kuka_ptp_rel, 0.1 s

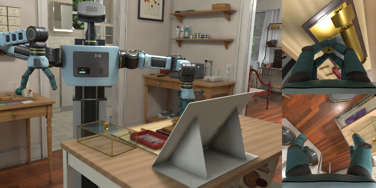R joints 113 56 -97 106 -74 98 144, 447 -234 241, 0 0 -100, 7 100 0, 112, tips 19 -66 131, 19 66 131, -19 66 131, -19 -66 131. L joints 61 82 -63 98 -94 89 16, 436 449 99, 0 0 -100, 100 1 0, 0, tips 19 2 129, 19 -6 131, -19 -3 129, -19 5 130. Torso joints 677. Base. Camera 1703 -63 435, -96 21 -18, 21 98 3

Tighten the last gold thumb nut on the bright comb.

L: PTP_REL {A1 -0.29, A2 0.19, A3 0.25, A4 0.19, A5 -0.03, A6 -0.07, A7 -11.63}
